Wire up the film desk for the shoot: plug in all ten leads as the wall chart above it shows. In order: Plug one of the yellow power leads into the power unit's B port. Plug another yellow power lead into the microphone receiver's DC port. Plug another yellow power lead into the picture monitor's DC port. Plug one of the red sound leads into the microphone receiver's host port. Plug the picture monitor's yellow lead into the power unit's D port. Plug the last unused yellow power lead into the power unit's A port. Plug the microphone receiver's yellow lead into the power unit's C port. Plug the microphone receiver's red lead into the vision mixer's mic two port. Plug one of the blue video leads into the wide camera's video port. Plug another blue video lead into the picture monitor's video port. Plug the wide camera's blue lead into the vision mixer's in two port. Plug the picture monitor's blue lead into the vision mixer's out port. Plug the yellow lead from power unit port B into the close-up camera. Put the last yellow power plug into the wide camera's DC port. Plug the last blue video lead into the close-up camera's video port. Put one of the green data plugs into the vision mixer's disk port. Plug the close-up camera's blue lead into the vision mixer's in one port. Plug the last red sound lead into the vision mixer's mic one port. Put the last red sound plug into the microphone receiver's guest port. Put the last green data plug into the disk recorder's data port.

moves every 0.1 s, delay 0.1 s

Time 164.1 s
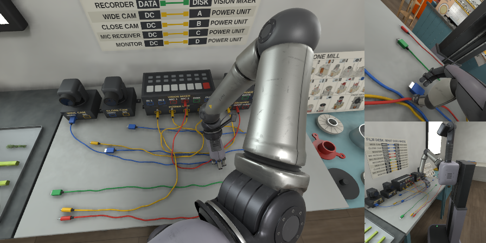C556 R536652308516599501511500401028t513519605i520560605m506560605r492534555e545539318 E466556

R500505499
hold
Rt499506500i500495500m500495500
hold
Ri500495500m500495500
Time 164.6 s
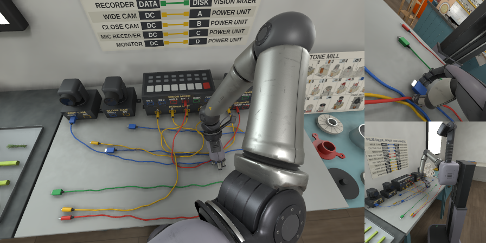C556 R536653309516599502511500401025t513520605i520558605m506558605r492534555e545541320 E466556

Rt499501499i500495500m500495500
Ri500495500m500495500
Ri500495500m500495500
Rt500501500i500494500m499500500
Rt499500500i500494500m500501500
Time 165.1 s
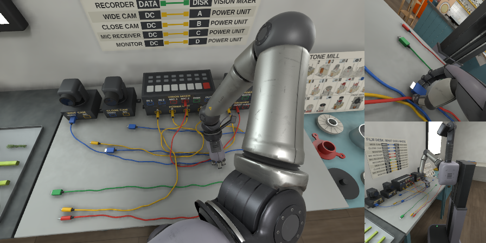C556 R536653309516599502511501401019t513519604i520551606m506552606r492534555e545541320 E466556

Rt500505500i499497499m500497499
Rt501514497i498494497m500492497r500500498
Rt502523493i497490495m499488495
Rt502525492i498489495m499488495r500500498
Rr500500498
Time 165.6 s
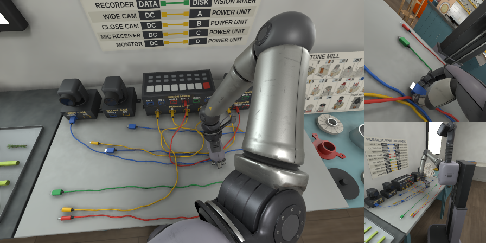C556 R536653309516599502511501401016t513520604i520548605m505549605r492534553e545541320 E466556

Ri498489496r500500498
Rt502525492m499489495r500500498
Rr500500498
hold
Ri498488496m500488495r500500498
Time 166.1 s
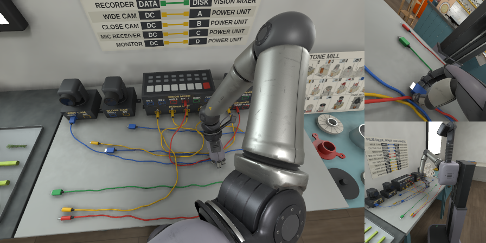C556 R536653309516599502511501401015t513520604i520548605m504549605r492534550e545541320 E466556

R499499499499499500500
R495485502500495500500i498488495r500501498
R488470505500490500500
R478464508500482500500
R469467510500474499500
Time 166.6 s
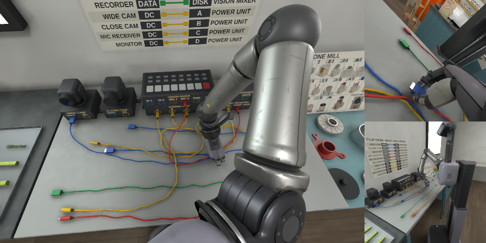C556 R534648310515599503518501402015t513520604i520548605m504548606r492535548e544538318 E466556

R463476511500469499500t502526492i497488495m500488494r500501499
R459483512500467500500
R457487510499467500500e458494498
R456488508499467500500
R454487508500467500500
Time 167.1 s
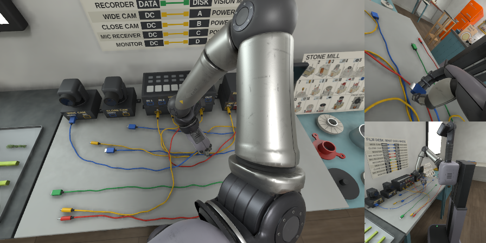C556 R518639315513599510559500419015t513520605i519548605m505548606r492536547e531532316 E466556

R453488508500467500500
R453488512500467500500
R454488516500467500500
R455488523500466500500
R456489530500466500500
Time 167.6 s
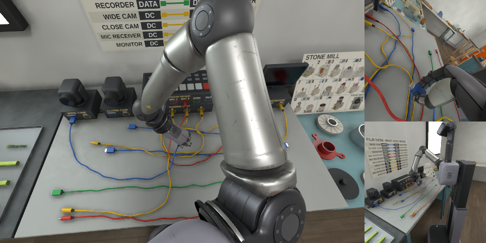C556 R499634321507599514590500456015t513520605i519548605m505548606r492536547e515531313 E466556

R458491538500467500500
R460493544500468500500
R467498545500473500500e483511500
R475502540501480500500
R485503527501488500500
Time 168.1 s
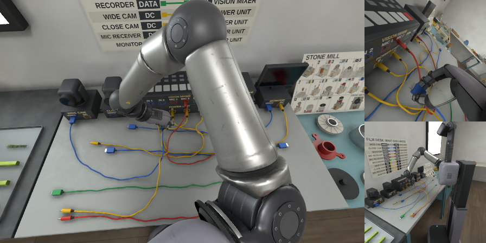C556 R482632337501599515600499499015t513520605i519548605m505548606r492536547e506534312 E466556

R493502514
hold
hold
hold
R501500506500500501500
R502501515500499501500
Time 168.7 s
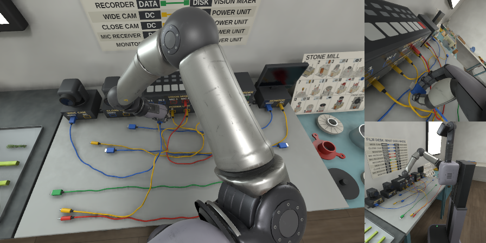C556 R480632343500599516600499507015t513520605i519548605m505548606r492536547e503537313 E466556

R504501523499499501500
R504501528
R502500529t501526491
R500500527500499500500
R499499522
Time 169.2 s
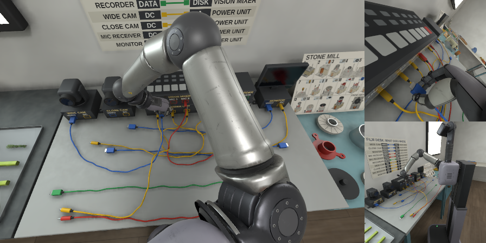C556 R481633352499599515600500508015t513520605i519548605m505548606r492536547e505540315 E466556

R499499517
R500499512
R499499508
R499499506
R499499505
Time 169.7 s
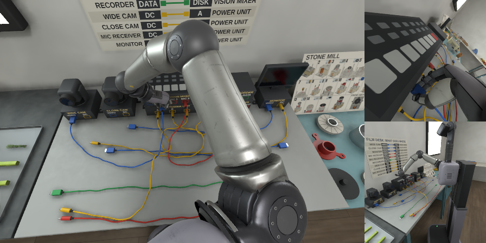C556 R481633360499599514600500509015t513520605i519548605m505548606r492536547e505543317 E466556

hold
hold
hold
R498499502
hold
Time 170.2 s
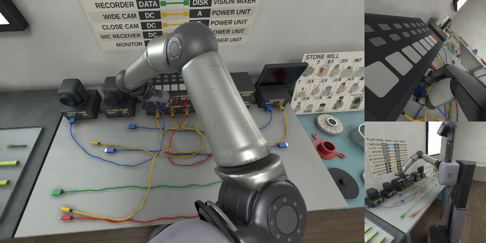C556 R481633361499599514600500509015t511521604i519548605m505549606r492536547e505544318 E466556

hold
hold
Rt505525492i499488496m499486494
hold
R497499503t506533486i498484493m500483491
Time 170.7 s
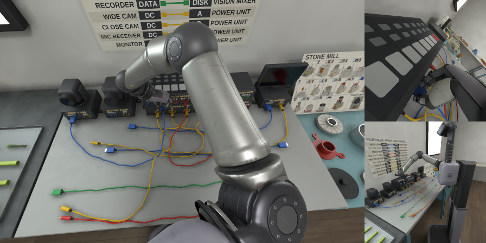C556 R481633361499599514600500509015t511521604i519548606m504549606r492536547e505544318 E466556

R495500505t507535485i497483492m501482490
R494500507
R493500509i498482492
R493501511i500480491m499482490
R493502512
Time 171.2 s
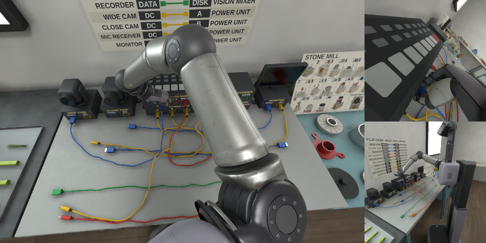C556 R480633362499599514600500509014t511522604i516549606m506549606r492536547e504545319 E466556

R492502513t505534485i498481491
R492502512
hold
R493502508
hold
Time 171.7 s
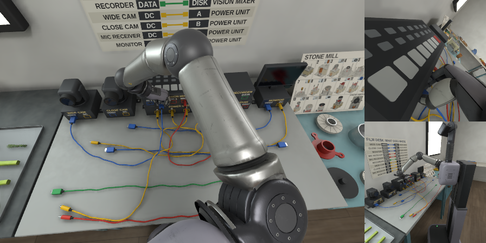C556 R479633365499599514600499508014t509523604i515550606m504550606r492536547e503547320 E466556

hold
hold
R498500502t504518495i502488496m501490496
R502499497500500501500t500499500i500499500m500499500
R502499496t500498500i499501500m500501500
R501497494500500500500t500498500i498503500m499503500
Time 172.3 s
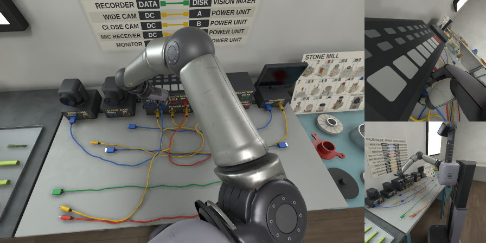C556 R480633364499599514600500508017t509521604i515551606m504551607r492536547e504546319 E466556

R500489485500498500500t500498499i499504499m499504499
R498480474500494500500t501494499i500509499m500509499r500499502
R493478462501486500500t502495500i502508499m501508499r500499504
R487485455501478500500t503499501i503505500r500499504
R482495454500473500500t503502501m501501500r500499505
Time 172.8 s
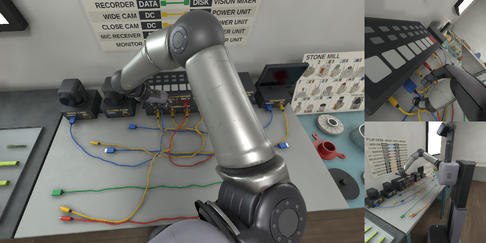C556 R479628354497599515598500518032t510515604i515560605m504560605r492535550e506539315 E466556

R480502459500471500500i503500500m501500500r500499504e491481482
R478507466500470500500t501502500i503500500r500499504
R477510474500470500500
R474511481500470500500
R473512488500470500500
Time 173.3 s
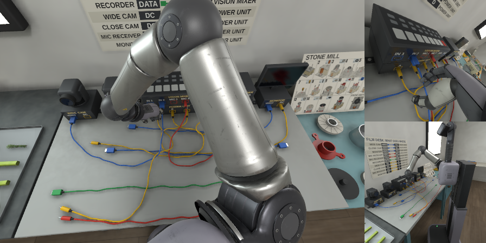C556 R470630340491599513582500557030t512518604i519560605m505560605r492534555e503531308 E466556

R472512495500470500500
R472512501500470500500
R472512507500470501500
R473512512500470501500
R474513517500470501500
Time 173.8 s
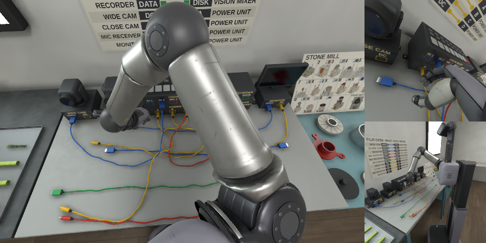C556 R458635340487599508550500586030t512518604i520560605m505560605r492534556e499533307 E466556

R476514520500471501500
R479519519500475501500
R484521516500480500500
R491517510500488500500
hold
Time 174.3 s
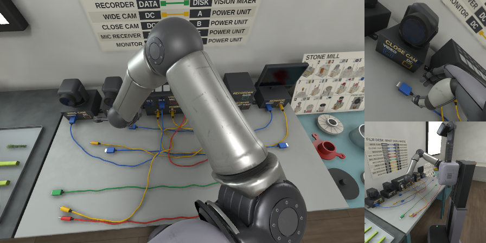C556 R449643347485599502516501599030t512518604i520560605m505560605r492534556e497539311 E466556

R499503501501498501500
hold
hold
R500499499500500500500
hold
hold
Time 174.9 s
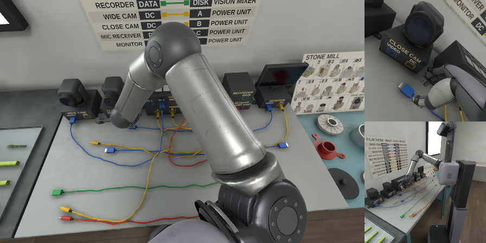C556 R449644348484599502512500599030t512518604i520560605m505560605r492534556e497541312 E466556

hold
R495505499500498500500
R492512500500497500500
R491519500501496500500
R492522500
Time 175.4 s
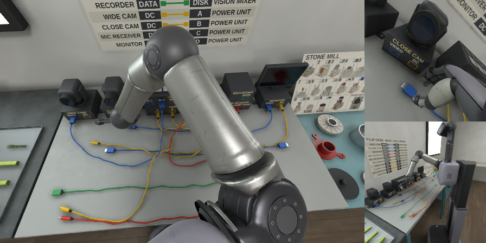C556 R447647348484599501510501599030t512518604i520560605m505560605r492534556e496543312 E466556

R495520499
R498516499500499500500
R499509499
hold
hold
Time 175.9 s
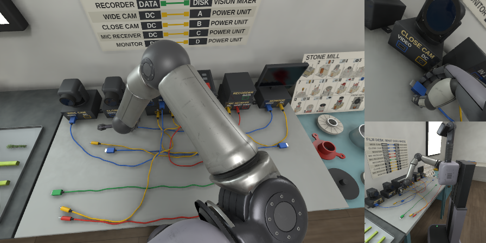C556 R445654348484599501508500600029t512518604i520560605m505560605r492534556e493549313 E466556

Rt500504500i500496500m500496500
Rt500505500i500495500m500495500
Ri500495500m500495500
R500500499t500504500i500495500m500495500
Rt500504500i500495500m500495500
Rt500499500i500495500m500495500
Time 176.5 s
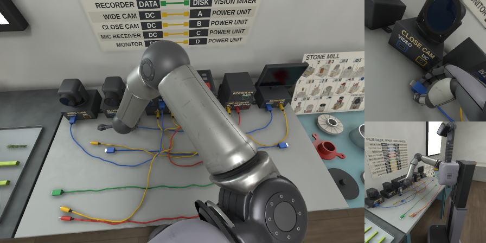C556 R445654348484599501508500600020t512523604i520555605m505555605r492534556e493550313 E466556

Rt501505499i500498499m500498499
Rt502514496i499495498m500496498r500500498
Rt502523492i499492497m500493496
Rt502523492i498490497m499491496r500500497
Ri498489496m499490496
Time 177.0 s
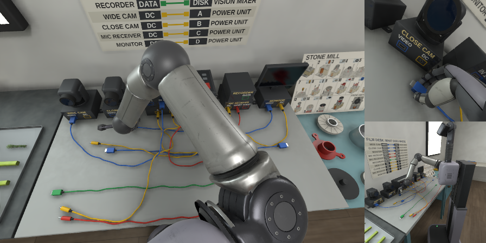C556 R445654348484599501508500600016t513524604i520553605m505553605r492534554e493550313 E466556

Ri498488496r500500498
R500500499r500500498
Rr500500498
hold
Ri499489496r500500498
hold
R502491497500501500500
